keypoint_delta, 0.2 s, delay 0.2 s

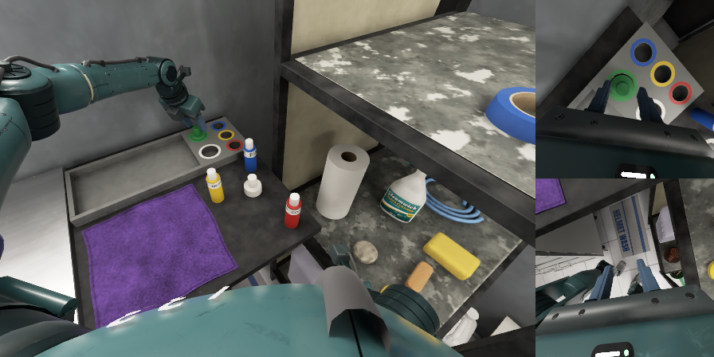R 87 504 127, -31 90 30, 86 13 50, 42. L -223 451 628, 14 94 31, 90 1 -43, 46. Base. Head 15 48. Camera 1423, 0 74 67, 100 0 0

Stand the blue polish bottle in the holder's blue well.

R500500500 L526445464529491487525494519
